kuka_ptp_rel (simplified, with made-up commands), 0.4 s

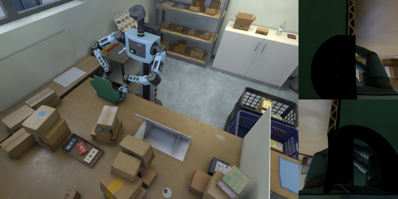R joints 51 55 -91 117 8 -60 -5, 487 -181 40, 68 4 -73, -6 100 0, 12, tips 19 -17 129, 19 12 128, -19 12 127, -19 -16 129. L joints 67 22 -112 106 13 -80 20, 472 43 34, 71 3 -70, -5 100 -1, 2, tips 19 8 130, 19 -11 130, -19 -11 130, -19 8 131. Torso joints 688. Base. Camera 1253 863 1186, -59 -37 -72, -55 83 3

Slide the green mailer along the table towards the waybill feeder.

R: PTP_REL {A1 1.54, A2 -0.29, A3 0.59, A4 -0.14, A5 5.10, A6 -0.81, A7 -2.80}
R: GRIP(20.2)
R: SET_thumb({thumb_x 0.0, thumb_y -1.8, thumb_z 0.5})
R: SET_index({index_x 0.0, index_y 5.3, index_z 1.6})
R: SET_middle({middle_x 0.0, middle_y 5.2, middle_z 1.6})
R: SET_ring({ring_x 0.0, ring_y -1.9, ring_z 0.5})
L: PTP_REL {A1 -0.04, A2 -0.02, A3 -0.03, A4 -0.01, A5 -0.06, A6 -0.03, A7 0.05}
L: GRIP(0.0)
